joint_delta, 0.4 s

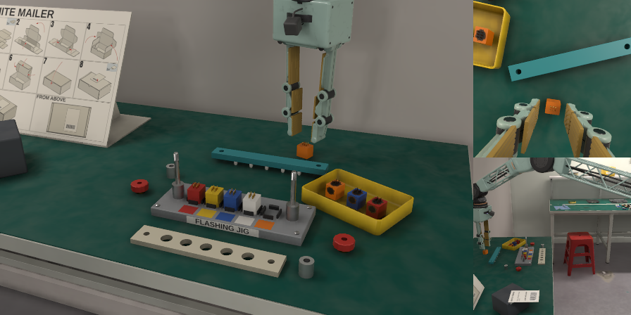R joints 25 69 47 0 64 -4, 995 -452 67, 0 0 -100, 36 93 0, 43. Torso joints 157. Camera 109 -652 416, 84 33 -42, 36 -93 -1

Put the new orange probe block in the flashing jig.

R499515497501487502500
